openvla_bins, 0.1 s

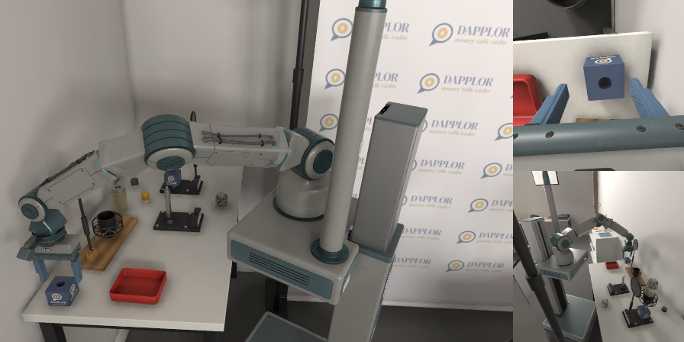R -503 271 952, -4 89 46, -100 -4 -1, 78. Base. Camera 786, 4 -88 -47

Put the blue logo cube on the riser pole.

127 129 128 128 128 128 181 128 128 128
